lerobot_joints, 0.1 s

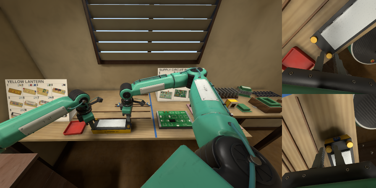R joints 100 54 -105 117 92 -81 -167, 510 -251 71, 0 0 -100, -75 66 0, 25. L joints 86 12 -87 86 -95 91 167, 593 -40 71, 1 0 -100, -100 -5 -1, 25. Torso joints 510. Base. Camera 126 -55 549, 66 -50 -56, -61 -80 0
{"right_j1.pos": 99.8, "right_j2.pos": 54.2, "right_j3.pos": -104.9, "right_j4.pos": 117.1, "right_j5.pos": 91.6, "right_j6.pos": -81.2, "right_j7.pos": -166.8, "right_grip.pos": 23, "left_j1.pos": 85.7, "left_j2.pos": 11.7, "left_j3.pos": -86.9, "left_j4.pos": 85.6, "left_j5.pos": -94.9, "left_j6.pos": 91.4, "left_j7.pos": 166.6, "left_grip.pos": 22, "t1.pos": 510.1, "forward.pos": 0.0, "left.pos": 0.0, "turn_left.pos": 0.0}

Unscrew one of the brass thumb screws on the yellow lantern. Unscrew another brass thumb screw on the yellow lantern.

{"right_j1.pos": 99.7, "right_j2.pos": 54.2, "right_j3.pos": -104.9, "right_j4.pos": 117.0, "right_j5.pos": 91.6, "right_j6.pos": -81.2, "right_j7.pos": -166.1, "right_grip.pos": 29, "left_j1.pos": 85.7, "left_j2.pos": 11.6, "left_j3.pos": -86.9, "left_j4.pos": 85.5, "left_j5.pos": -94.8, "left_j6.pos": 91.4, "left_j7.pos": 165.7, "left_grip.pos": 29, "t1.pos": 510.0, "forward.pos": 0.0, "left.pos": 0.0, "turn_left.pos": 0.0}
